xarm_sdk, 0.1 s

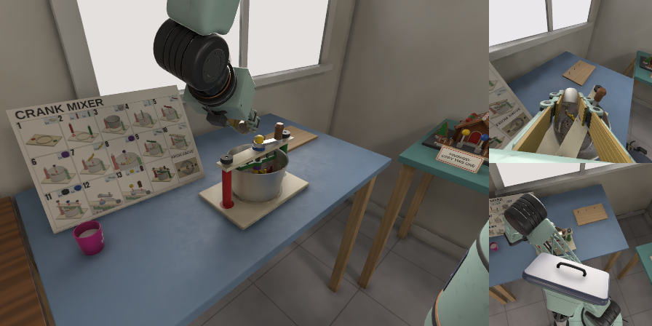R 611 317 206, 57 -53 -63, -69 -73 0, 35. Base. Camera -10 607 488, 78 -37 -51, -41 -91 3
arm.set_servo_cartesian([611.5, 317.5, 206.3, -179.8, -50.9, -43.5])
arm.set_gripper_position(170)
base.move(0.0, 0.0, 0.0)

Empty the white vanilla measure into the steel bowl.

arm.set_servo_cartesian([609.0, 319.4, 206.3, -180.3, -56.4, -43.0])
arm.set_gripper_position(148)
base.move(0.0, 0.1, 0.0)
